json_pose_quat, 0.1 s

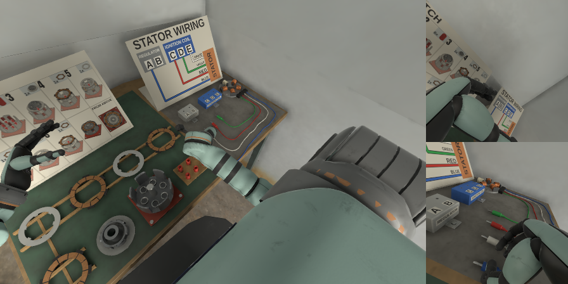R 424 -324 17, 47 0 -88, 1 -100 1, 9, tips 15 24 91, 15 55 91, 5 37 62. L 470 44 286, -4 -98 17, -99 6 10, 81, tips 13 10 103, 18 -89 104, 3 -89 105. Base. Camera 85 -47 634, 40 -39 -83, -65 -76 5
{"right": {"position": [0.424, -0.324, 0.017], "rotation": [0.002, 0.970, 0.004, 0.241], "gripper": 0.009, "thumb": [0.015, 0.024, 0.091], "index": [0.015, 0.055, 0.091], "middle": [0.005, 0.037, 0.062]}, "left": {"position": [0.470, 0.044, 0.286], "rotation": [0.580, 0.467, -0.441, 0.501], "gripper": 0.081, "thumb": [0.013, 0.010, 0.103], "index": [0.018, -0.089, 0.104], "middle": [0.003, -0.089, 0.105]}, "base": [0.000, 0.000, 0.000]}

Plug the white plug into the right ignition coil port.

{"right": {"position": [0.429, -0.342, 0.019]}}
